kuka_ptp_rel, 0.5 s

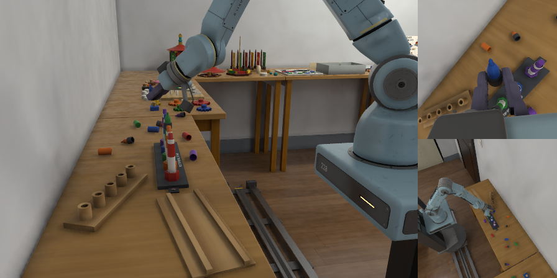R joints 31 33 8 120 25 -29 4, 586 -257 180, 68 -39 -62, -60 -78 -16, 20. Torso joints 494. Base. Camera 589 703 361, -15 -94 -30, -99 16 0

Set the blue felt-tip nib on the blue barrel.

PTP_REL {A1 14.42, A2 9.22, A3 6.10, A4 10.12, A5 -20.61, A6 -41.99, A7 9.54}
GRIP(0.0)
